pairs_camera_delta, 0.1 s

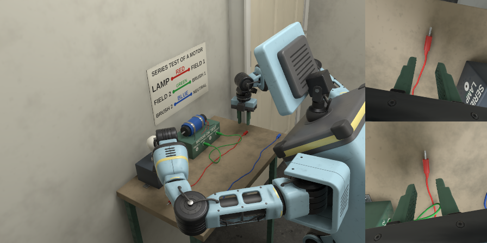R 296 0 1596, 9 87 48, 86 17 -48, 32. L -35 238 1247, 10 87 48, -74 -26 62, 32. Base. Camera 872, -10 -87 -48

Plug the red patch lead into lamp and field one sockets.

R: position x=+9 y=+4 z=+10 rotation rx=+0.9 ry=+7.1 rz=+3.9 | L: position x=-10 y=+12 z=-11 rotation rx=-0.9 ry=-3.1 rz=-1.8 | base forward=+0 left=+0 turn_left=+0.0
